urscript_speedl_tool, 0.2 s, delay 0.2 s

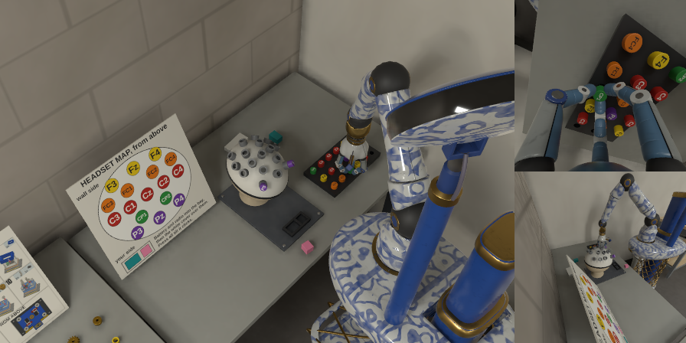R 296 1548 1217, 1 100 0, -70 0 72, 15, tips 0 -16 145, 13 7 146, -14 8 146. Base. Camera 2331, -1 79 61, 100 1 0

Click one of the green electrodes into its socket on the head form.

speedl(in_tool([0.095, 0.020, -0.182, -0.14, -0.26, -0.47]), a=5)
rq_move(255)
set_thumb([0.000, 0.012, -0.014])
set_index([-0.018, -0.009, -0.022])
set_middle([0.017, -0.006, -0.018])
set_base([0.000, 0.000, 0.00])
